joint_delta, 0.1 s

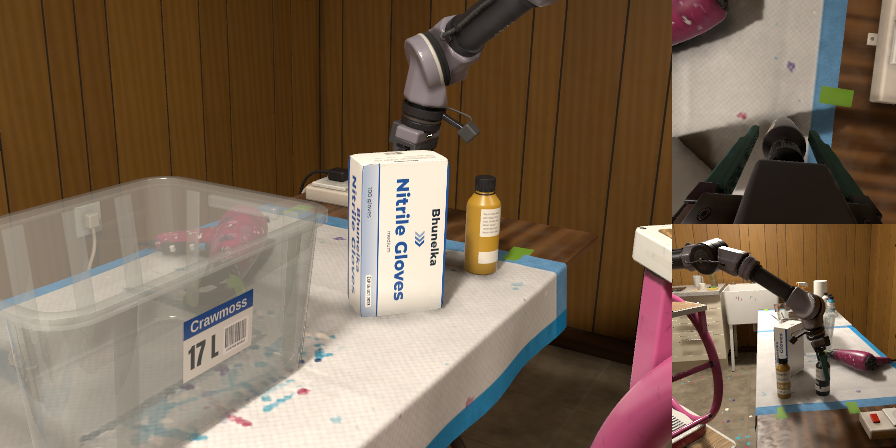R joints -14 79 10 43 -20 55 -41, 1003 182 84, 15 15 -98, 71 -71 0, 72. Camera -198 526 442, 94 -18 -30, -19 -98 0

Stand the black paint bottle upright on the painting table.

R505462501539501498502500
